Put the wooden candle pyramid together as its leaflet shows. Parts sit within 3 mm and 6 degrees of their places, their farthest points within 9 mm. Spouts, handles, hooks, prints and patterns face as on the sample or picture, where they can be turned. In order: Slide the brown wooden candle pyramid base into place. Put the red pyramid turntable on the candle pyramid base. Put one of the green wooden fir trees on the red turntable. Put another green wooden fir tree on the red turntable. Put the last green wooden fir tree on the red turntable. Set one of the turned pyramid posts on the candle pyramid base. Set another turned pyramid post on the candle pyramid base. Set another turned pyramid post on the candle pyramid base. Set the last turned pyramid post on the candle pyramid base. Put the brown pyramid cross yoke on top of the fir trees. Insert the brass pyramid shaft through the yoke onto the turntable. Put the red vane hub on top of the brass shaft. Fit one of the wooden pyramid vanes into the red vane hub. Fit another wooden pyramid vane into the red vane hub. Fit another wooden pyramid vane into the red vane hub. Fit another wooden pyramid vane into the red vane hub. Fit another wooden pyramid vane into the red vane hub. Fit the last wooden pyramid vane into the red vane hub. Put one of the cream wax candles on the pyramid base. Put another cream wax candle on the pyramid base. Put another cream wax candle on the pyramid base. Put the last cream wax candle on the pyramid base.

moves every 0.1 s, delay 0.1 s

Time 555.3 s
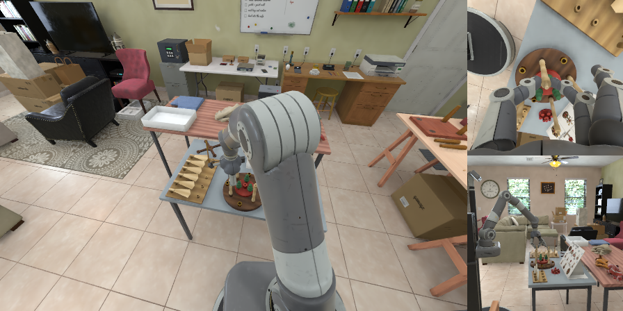C545 R496671380499600508479491597012t500482675i530595676m500518677r470595676e515539300 E501544

R500516499
R500513498
hold
hold
R500510499t500511496m500480493
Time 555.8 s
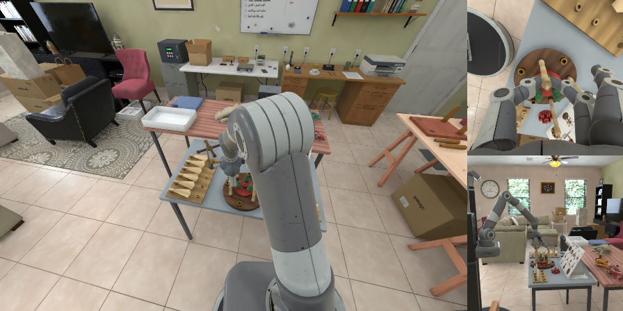C545 R495672381498600509479491597012t500483674i530595676m500518677r470595676e513540301 E501544

R500507499t500501500m500499500
R500504499t500499500m500499500
R500501499m500499500
Rt500499500m500499500
R500497499
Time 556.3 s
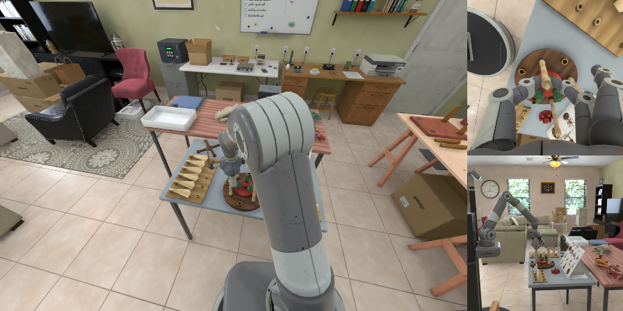C545 R496672380499600508479492598017t500481674i530595676m500521678r470595676e513539301 E501544

R500489500m500499499
R500481500
R500479500t500501499
R500483500t500500499i500504498r500504498
R500490500t500498501i500516492m500501501r500516492
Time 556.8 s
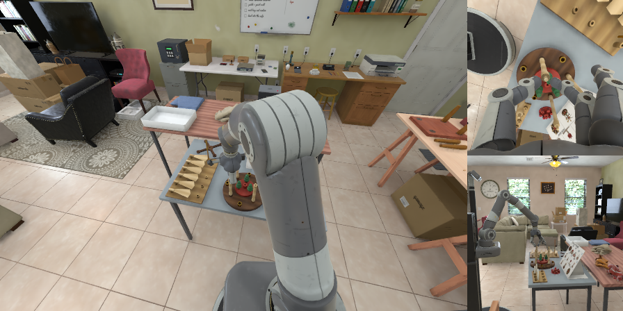C545 R496664380499600508479492597015t500481674i530595676m500520677r470595676e516537296 E501544

Rt500496502i500517491r500517491
Ri500516490r500516490
Rt500497501i500513490m500501500r500513490
Ri500511492m500501500r500511491
Rt500489504i500508494m500510503r500508494
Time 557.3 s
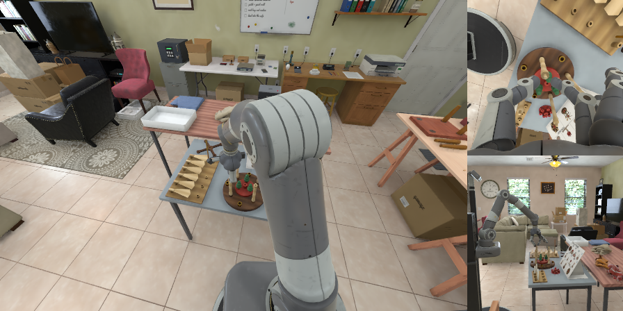C545 R496663380499600508479492597021t500477676i530619662m500521678r470618662e516537296 E501544

Rt500467508i500505496m500532507r500505496
Rt500444504i500503498m500549504r500503497
Rt500444498i500502498m500558497r500502498
Rt500457493m500542493
Ri500501499m500523494
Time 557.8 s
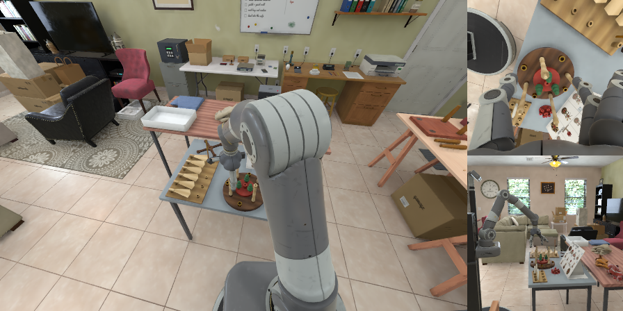C545 R496663380499600508479492597140t500419680i530623659m500583681r470624657e516537296 E501544

Rt500488496i500503497
Rt500494498
hold
B503500505
B508500515
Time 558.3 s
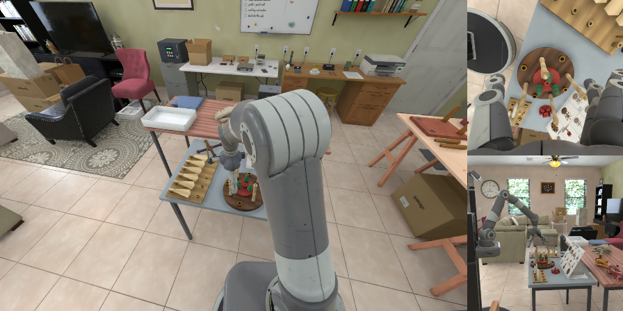C545 R496663380499600508479492597152t500407676i530622659m500590678r470625657e516537296 E501544

B513500526
B518501536
R499500500 B522501545
B527501552
B531502559
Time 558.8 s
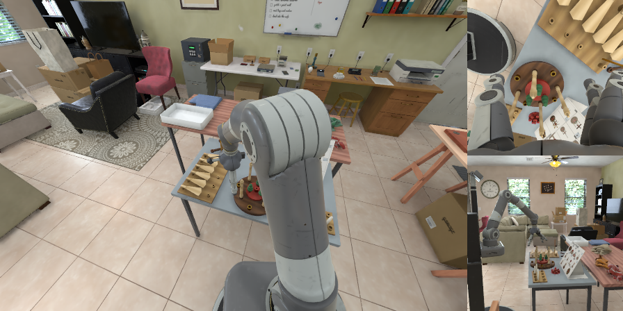C545 R495663380499600508479492597152t500407676i530622659m500590678r470625657e516537296 E501544

B534502567
R499500500 B536502570
B538503574
B539503577
B539503576
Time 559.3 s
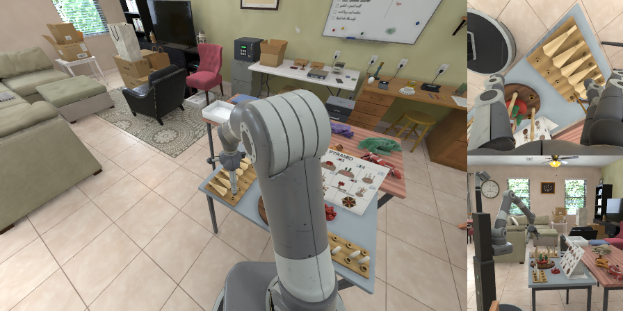C545 R495663380499600508479492597152t500407676i530622659m500590678r470625657e516537296 E501544

R500500499 B539503576
B538503574
B536503570
R500500500 B534503566
B531502560
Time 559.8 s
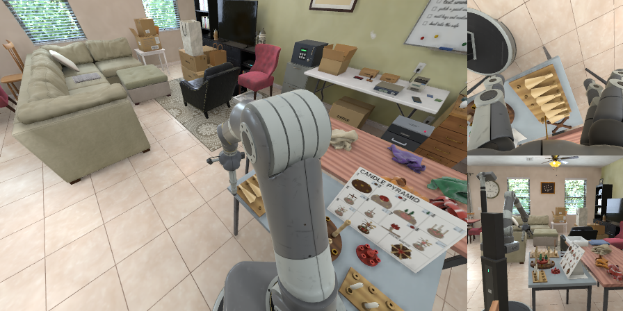C545 R495663379499600508479492597152t500407676i530622659m500590678r470625657e517537295 E501544

B527502551
B523502544
B519501536
R501500500 B514501526
B508501517
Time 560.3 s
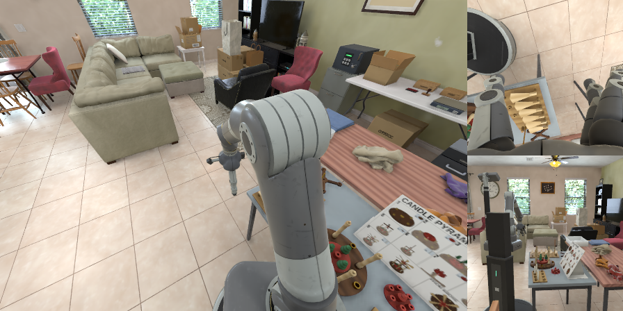C545 R495663379499600508479492597152t500407676i530622659m500590678r470625657e516537295 E501544

R502499500
hold
hold
hold
B500500500 E498500
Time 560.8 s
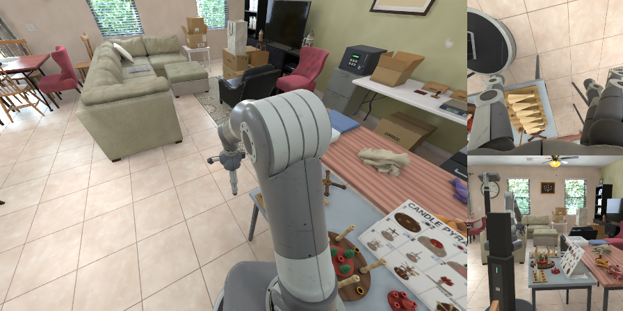C545 R496663380499600508479492597152t500407676i530622659m500590678r470625657e516537296 E501544

E484500
E457500
E423500
E393500
E371500
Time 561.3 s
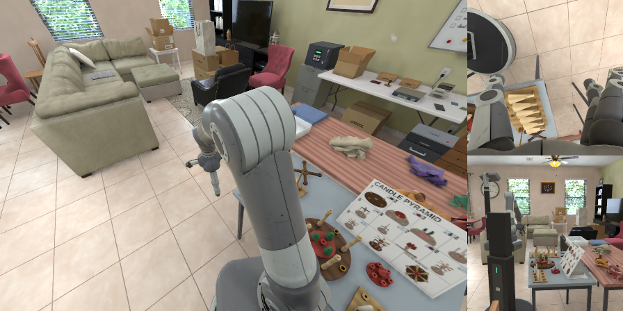C545 R454663373497600507453492588152t500407676i530622659m500590678r470625657e496537298 E485544

E361500
E363500
E378500
E405500
E441500
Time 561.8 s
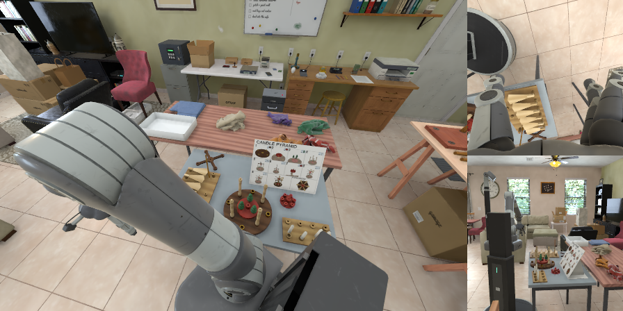C545 R371663310493600504408492537152t500407676i530622659m500590678r470625657e451537280 E445544

hold
hold
hold
hold
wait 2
R500491504t500503500i500502498m500498500
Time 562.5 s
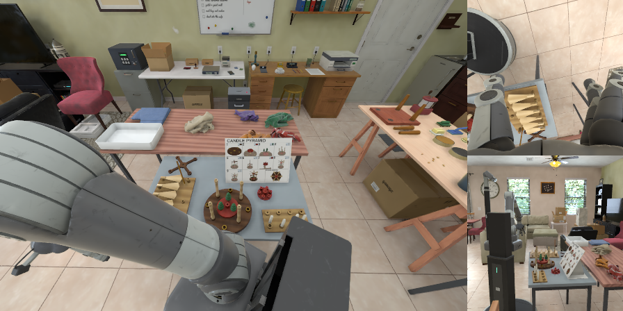C545 R363663297492600503404492528152t500407676i530622659m500590678r470625657e446537275 E439544

R500484511t500511500m500489500
R500485527t500512500m500488500
R498490543500499500500t500510499i500503497m500489499
R498498552t500509499m500490499
R499505554500499499500t500507500m500489500
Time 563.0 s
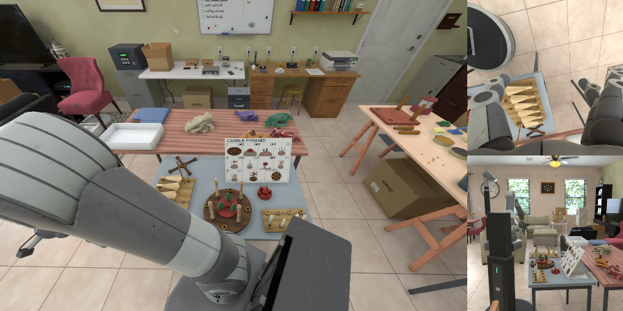C545 R363657308492600503404492527136t500419676i530621660m500578678r470625657e447536279 E439544

R499510554500498499500t500507500m500488500
R498512554t500507500m500487500
R500513553500499500500t500507500m500488500
R502513553500498500500t500508499m500488500
R504513553t500508499m500488500
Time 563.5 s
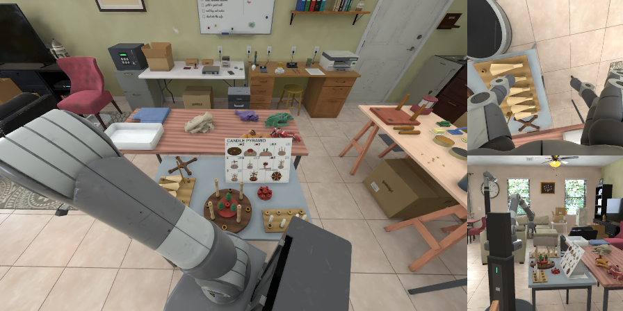C545 R363663341494600502403494524105t500430676i530621660m500558678r470625657e437544295 E439544

R506514552500499500500t500509500m500488497
R508514552500499500500t500509500m500488492
R510514552501498500500t500510500m500493494
R513514551t500510500m500495493
R516514550500499500500t500510500e496517527
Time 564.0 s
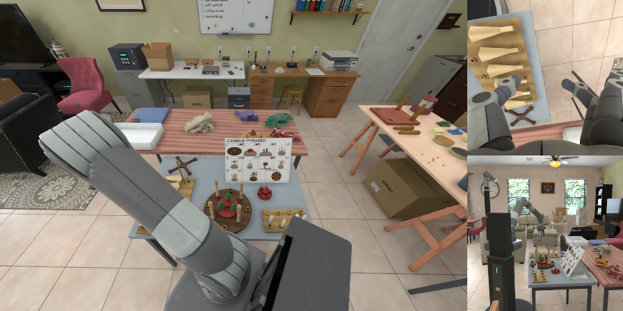C545 R366670368495600501402494521078t500441676i530621660m500542672r470625657e433552308 E439544

R518514550500499500500t500511496
R520514549501498500500t500512490
R523514547t500505498m500496498r500499501
R525513547500499500500t500507502i500501499m500487496r500494505
R527513546500499500500t500502497i500504496m500501500r500500501
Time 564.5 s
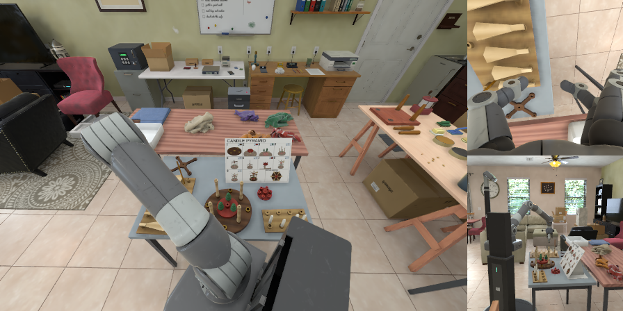C545 R379679398495600501402495518059t500456671i530621661m500538667r470624657e433565328 E439544

R528514544500498500500t500504497i500503497m500498500r500500501
R530514543t500507495i500501499m500494499r500496504
R532514543501499500500t500499496i500503497m500504501r500501499
R532515541501499500500i500503497m500506501
R531517541501498500500t500496498i500503497r500504496
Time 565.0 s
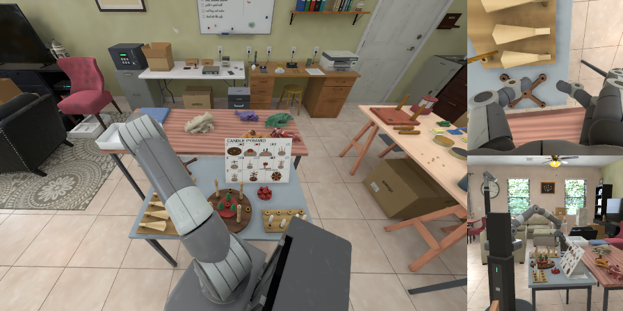C545 R395687422496600500401496515048t500462667i530618663m500533666r470621661e440576344 E439544

R530521540500498499500i500506494r500505496
R529525537
R524530530501499500500
R517531522r500501499
R508527512
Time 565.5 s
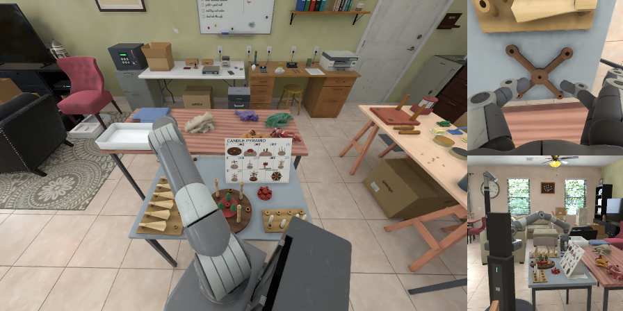C545 R411701441497600500401497512057t500459666i530619662m500539667r470625657e446595358 E439544

R502520504
R500509500
R500502499
hold
hold
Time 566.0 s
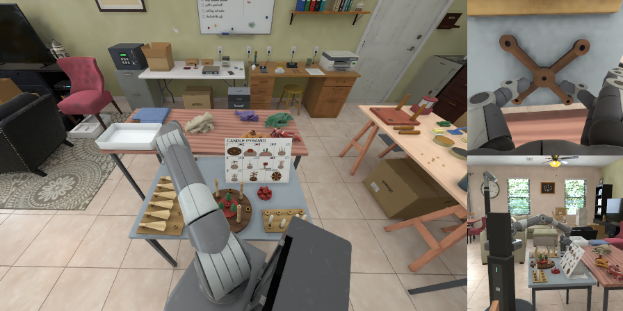C545 R412708444496600501401496513057t500459666i530619662m500539667r470625657e447598359 E439544

hold
R500507500
R500514500
R500516500
R500513500
